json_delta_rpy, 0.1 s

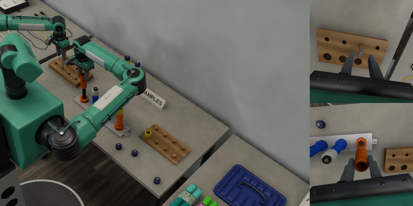R 500 138 184, 0 -1 -100, -11 99 -1, 31. L 567 403 130, 0 -1 -100, 1 100 -1, 33. Base. Camera -439 -969 1477, 59 40 -71, 65 -75 12

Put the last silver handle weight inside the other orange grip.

{"right": {"position": {"x": 0.2, "y": 0.3, "z": -15.9}, "rotation": {"roll": 0.1, "pitch": -0.1, "yaw": -0.5}, "grip": 0.23}, "left": {"position": {"x": 0.3, "y": -0.5, "z": -4.7}}}
